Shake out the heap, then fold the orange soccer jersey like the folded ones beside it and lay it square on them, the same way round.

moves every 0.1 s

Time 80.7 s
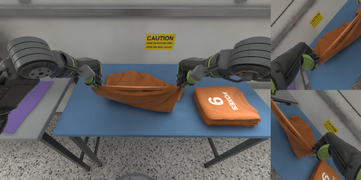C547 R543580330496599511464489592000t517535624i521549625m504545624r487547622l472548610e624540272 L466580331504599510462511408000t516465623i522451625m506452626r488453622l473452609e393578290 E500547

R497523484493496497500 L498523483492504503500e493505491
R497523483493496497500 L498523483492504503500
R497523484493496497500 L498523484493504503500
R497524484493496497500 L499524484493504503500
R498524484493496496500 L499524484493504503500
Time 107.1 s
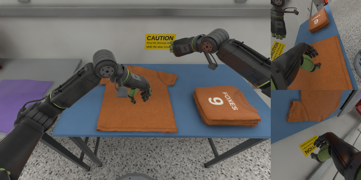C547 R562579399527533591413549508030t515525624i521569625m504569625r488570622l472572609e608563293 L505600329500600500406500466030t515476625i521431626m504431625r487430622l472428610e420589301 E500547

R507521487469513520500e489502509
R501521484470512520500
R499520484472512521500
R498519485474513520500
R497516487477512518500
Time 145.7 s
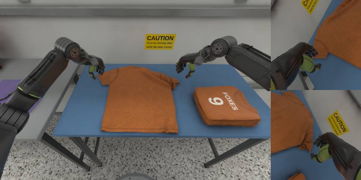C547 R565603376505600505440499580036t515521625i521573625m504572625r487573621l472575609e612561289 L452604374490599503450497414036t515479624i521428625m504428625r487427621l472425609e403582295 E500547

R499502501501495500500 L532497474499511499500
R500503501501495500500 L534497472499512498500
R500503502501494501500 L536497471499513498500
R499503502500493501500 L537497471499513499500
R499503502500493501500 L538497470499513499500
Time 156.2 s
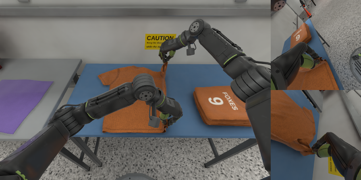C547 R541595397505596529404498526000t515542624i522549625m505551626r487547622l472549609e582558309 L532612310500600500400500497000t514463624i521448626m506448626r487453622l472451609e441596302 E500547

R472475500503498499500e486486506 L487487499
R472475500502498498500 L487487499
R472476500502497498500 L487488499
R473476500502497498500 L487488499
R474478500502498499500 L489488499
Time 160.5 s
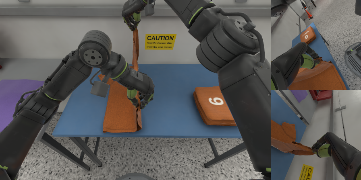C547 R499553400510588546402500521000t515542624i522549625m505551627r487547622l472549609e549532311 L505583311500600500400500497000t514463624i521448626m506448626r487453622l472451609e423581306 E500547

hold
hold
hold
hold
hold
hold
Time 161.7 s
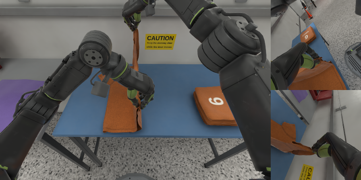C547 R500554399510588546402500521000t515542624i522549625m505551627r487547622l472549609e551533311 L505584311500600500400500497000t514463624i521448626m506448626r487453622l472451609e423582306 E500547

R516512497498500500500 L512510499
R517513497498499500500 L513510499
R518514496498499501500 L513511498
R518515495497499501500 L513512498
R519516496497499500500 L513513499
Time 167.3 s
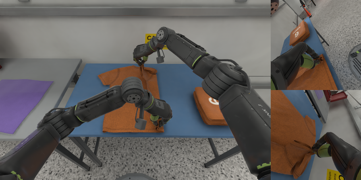C547 R508603398503592539400500508000t515542624i522549625m505551627r487547622l472549609e563560313 L525616310500600500400500497000t514463624i521448626m506448626r487453622l472451609e432598299 E500547

R483522499502498500500 L495505499
R484523499 L495505499
R485522499501498500500 L495504499
R486519499501498500500 L495504499
R488516499 L496503499
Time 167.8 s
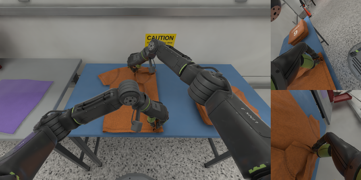C547 R500615399502591541400500505000t515542624i522549625m505551627r487547622l472549609e554566313 L522619310500600500400500497000t514463624i521448626m506448626r487453622l472451609e429599297 E500547

R494509499501499500500
hold
hold
R500498498
hold
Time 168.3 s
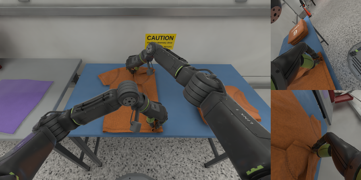C547 R498618399502591542400500504000t515542624i522549625m505551627r487547622l472549609e551567313 L521620310500600500400500497000t514463624i521448626m506448626r487453622l472451609e429599297 E500547

hold
hold
R501498499
R502498499 L501500499
hold
L500499499
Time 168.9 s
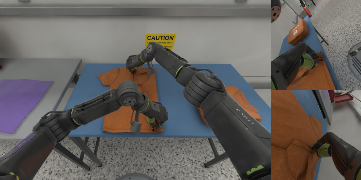C547 R498618399502591542400500504000t515542624i522549625m505551627r487547622l472549609e551567313 L522620310500600500400500497000t514463624i521448626m506448626r487453622l472451609e429599297 E500547

R500499498
hold
R500499498t504533482i496481491m500488494r500502500l500502501 Lt505465482i498521490m499510494r500498500l500498500
R499499498t502513493i498496497m499501497r499512501l498509501 L498500499t503484493i500505497m498498498r500489501l498491501
R498500498t500489500i499516501m498515500r500521501l499520501 L497500499t501507499i500486499m498488499r499479501l499480501
R497500499t499479501i499520501m498519499r500523501l500522500 L497499499t500517500i500480499m499484499r499478500l500478500
R497500499t502477501i499523500m499516499r501514499l501515499 L497499499t500520501i499479499m500484500r501485499
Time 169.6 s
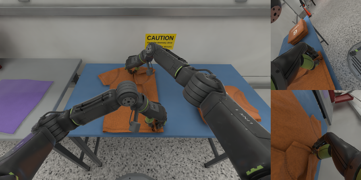C547 R497618399502591542400500504012t515534624i521559626m504563626r487566623l471566610e551567313 L521620310500600500400500497014t515467623i521438625m504438625r486435623l471433610e428600297 E500547

R497499498t500485500i500515498m500510499r501507499l501507499 L497500499t500514501i500488500m500489500r501493499
R498499498t500496500i500506499m500504500l501504499 L498500499500499501500t500504500i500497500l501497499
R498499498t500501500 L498499499m500499500r500499500
R498500499 L498499499t500499500
R498500499 L497500500
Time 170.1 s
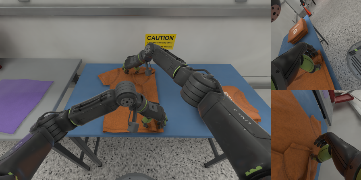C547 R496619399502591542400500504037t515521625i521573625m504572625r488573622l472575609e549567312 L519620310500600500400500496037t515479624i521427625m504428625r487428622l472426609e427599297 E500547

R498499498 L497500500
R498499498 L497499499
R498500498e496496500 L497499499
R497500498500501500500e497496500 L497500499
Re498497500 L498500499
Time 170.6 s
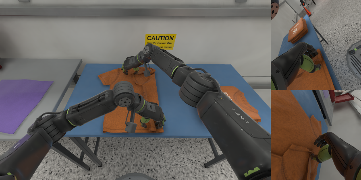C547 R495619399502591542400500504037t515521625i521573625m504572625r488573622l472575609e548566313 L518621310500600500400500496037t515479624i521427625m504428625r487428622l472426609e426600296 E500547

hold
hold
hold
R500496498 L498499499
R500492498 L495499499
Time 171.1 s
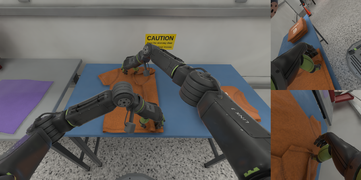C547 R494619399502591542400500505037t515521625i521573625m504572625r488573622l472575609e548566313 L517621310499600500400499496037t515479624i521427625m504428625r487428622l472425609e425600296 E500547

R501489498 L492499499
R501489498500501500500 L491499499
R501488499 L491499500500501500500
R501487499500501500500 L491499500
R500487498 L490499499
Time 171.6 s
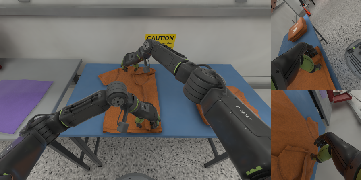C547 R495613399503591542400500506037t515521625i521573625m504572625r488573622l472575609e550563313 L512621310500600500400500497037t515479624i521427625m504428625r487428622l472425609e421599294 E500547

R500489498499501500500 L490499499
R500490498 L490499499
R500491498499501500500 L489499499
R502492498 L489499499
R502494497499502500500 L489499499
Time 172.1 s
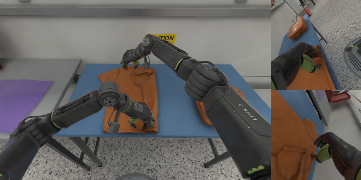C547 R495609398503591540400500508037t515521625i521573625m504572625r488573622l472575609e551561314 L506621310500600500400500497037t515479624i521427625m504428625r487428622l472425609e415599292 E500547

R503494496499503500500 L489496500
R505494496499503500500 L488491502501499500500
R506494496499503501500 L488486504501498500500
R506494495499503501500 L487483505500498500500
R508494494498504500500 L487482507500497500500
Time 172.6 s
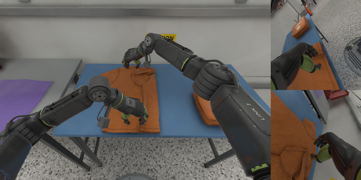C547 R497606396505592538401500514037t515521625i521573625m504572625r488573622l472575609e557560314 L499615313500600501400500495037t515479624i521427625m504428625r487428622l472425609e410596291 E500547

R509495494498505500500 L486484507500497500500
R509495494498505500500 L485488509500497500500
R510495493498505501500 L484492511500497500500
R511495492497505501500 L482493515500497500500
R512496492497505501500 L481493518501497501500
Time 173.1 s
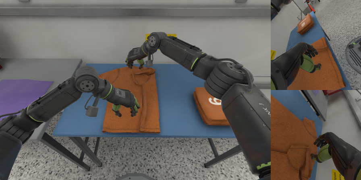C547 R503604393508594533403500523037t515521625i521573625m504572625r488573622l472575609e565558313 L490610320500600501401501489037t515479624i521427625m504428625r487428622l472425609e404592290 E500547

R511496492497505500500e514493497 L480493521502497501500
R512496492498506500500 L479494524502497500500
R512495492498506501500 L478494526502497500500
R513496491497506501500 L478495528502496501500
R513495492497506501500 L478494530503496501500
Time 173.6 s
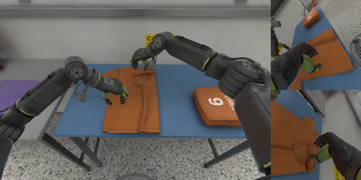C547 R509603389510596528406500534037t515521625i521573625m504572625r488573622l472575609e574556312 L478608334500600504402500482037t515479624i521427625m504428625r487428622l472425609e399588289 E500547

R513496492497506501500 L477494531503496501500
R513496491497506501500 L477495532503496501500
R514496491498506501500 L477495533503497501500
R513496492498506501500 L478495533503497501500
R513496492497506501500 L478495533503496501500
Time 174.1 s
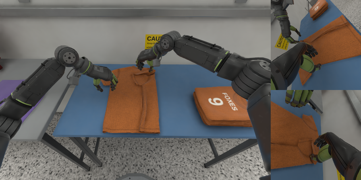C547 R516602385511597522410500545037t515521625i521573625m504572625r488573622l472575609e582555309 L466605353498600509403500476037t515479624i521427625m504428625r487428622l472425609e398584291 E500547

R512497492497506501500 L478496532504496501500
R512497492498505501500 L479496531504497501500
R511497492498505502500 L480496530503497501500
R511496493498505502500 L481496529503497501500
R510496494498504501500e509495497 L482496527503497501500
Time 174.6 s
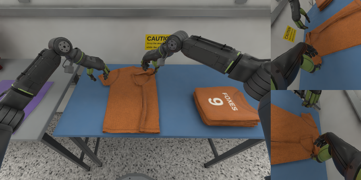C547 R522601381510598517415500553037t515521625i521573625m504572625r488573622l472575609e589554306 L454604370496599514405500470037t515479624i521427625m504428625r487428622l472425609e401580295 E500547

R509496494499504501500 L483496524502497501500
R508497494499504501500 L485496521502497501500
R507498495498503500500 L487496518502498501500
R504498497499502500500 L492497510
hold
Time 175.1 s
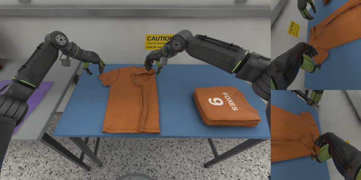C547 R525600379510598514418500558037t515521625i521573625m504572625r488573622l472575609e592552305 L448602379494599516406500467037t515479624i521427625m504428625r487428622l472425609e404576299 E500547

L500499499
hold
B501500500
B508500500
B520500500
B529500500
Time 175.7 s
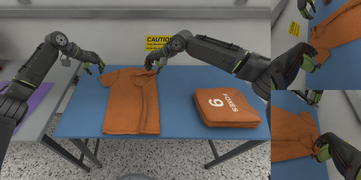C547 R525599380510598515418500558037t515521625i521573625m504572625r488573622l472575609e592552307 L448602380494598517406500467037t515479624i521427625m504428625r487428622l472425609e404576301 E500547

B529500500
B521500500
hold
hold
hold
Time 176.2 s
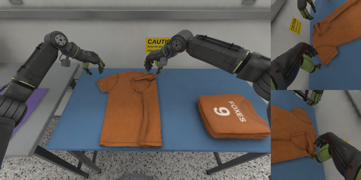C548 R525600378510598514418500558037t515521625i521573625m504572625r488573622l472575609e593551303 L448602378494598516406500467037t515479624i521427625m504428625r487428622l472425609e403576297 E500547

R501499499
hold
hold
hold
hold
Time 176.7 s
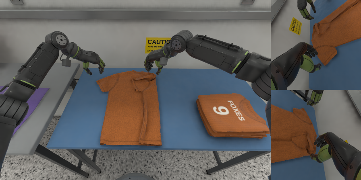C547 R525600379510598514418500558037t515521625i521573625m504572625r488573622l472575609e592552304 L448603379494599516406500467037t515479624i521427625m504428625r487428622l472425609e404576298 E500547

hold
hold
R496501493500499500500 L500500500
R490502485499497501500 L500501500
R488502480499496501500 L500502500500500499500
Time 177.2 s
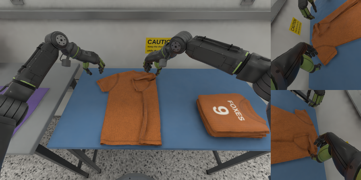C547 R523601376509599514417500556037t515521625i521573625m504572625r488573622l472575609e593552304 L448603379494598516406500467037t515479624i521427625m504428625r487428622l472425609e404576298 E500547

R487502479499496501500 L500502500499500499500
R486503478499495500500 L500502500
R485503477498495500500 L500503500
R484503475498495501500 L499504500499501499500
R483503474499495501500 L499503500
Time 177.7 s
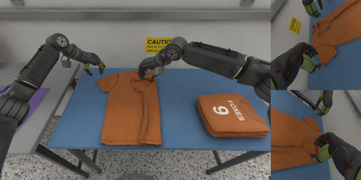C547 R515603364507599512413500549037t515521625i521573625m504572625r488573622l472575609e594553304 L447605380496599515405501468037t515479624i521427625m504428625r487428622l472425609e405577299 E500547

R483504473499495501500e499498501 L500502500
R482504472498495501500e497498502 L500503501500500499500
R481504471498494501500 L500504501499500499500
R481504471498494500500 L500503501
R481504470498494500500 L500503500
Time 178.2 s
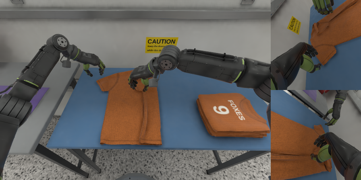C547 R506604351505599511408500540037t515521625i521573625m504572625r488573622l472575609e593553304 L447606381497599513405502468037t515479624i521427625m504428625r487428622l472425609e406577300 E500547

R480505470498494501500 L499504500499500499500
R480505470498494501500 L499504501
R480504470498494501500 L500504501499501499500
R481505470498494500500 L500503501
R481505470498494500500 L499503500
